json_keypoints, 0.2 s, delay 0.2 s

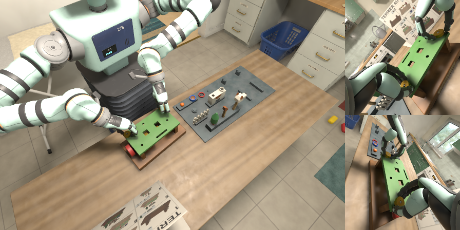R 429 -206 119, 0 1 -100, 79 62 0, 24, tips 11 20 104, 20 55 105, 5 58 106. L 433 -41 119, 1 0 -100, -96 28 -1, 20, tips 20 -27 103, 20 -58 105, 3 -60 105. Base. Camera 767 -285 699, -40 37 -84, 69 73 -1
{"right": {"points": [429.3, -207.1, 239.1, 412.0, -220.1, 119.1, 446.5, -192.8, 119.2], "thumb": [11.4, 20.3, 104.2], "index": [19.5, 55.4, 104.6], "middle": [5.3, 58.4, 105.5]}, "left": {"points": [432.7, -40.6, 239.1, 414.4, -35.1, 119.0, 452.4, -46.2, 119.2], "thumb": [20.4, -26.6, 103.2], "index": [20.0, -58.0, 104.9], "middle": [3.3, -59.5, 104.8]}, "base": [0.0, 0.0, 0.000]}

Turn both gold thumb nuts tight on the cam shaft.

{"right": {"points": [429.2, -206.8, 238.9, 409.7, -221.4, 118.8, 448.6, -190.8, 119.0], "thumb": [12.3, 17.7, 104.2], "index": [19.6, 60.4, 105.3], "middle": [5.3, 60.5, 105.5]}, "left": {"points": [433.0, -40.2, 239.0, 411.3, -33.8, 118.9, 456.1, -46.8, 119.1], "thumb": [14.9, -19.2, 104.2], "index": [20.1, -58.5, 104.9], "middle": [4.9, -59.3, 104.8]}, "base": [0.1, 0.0, 0.000]}
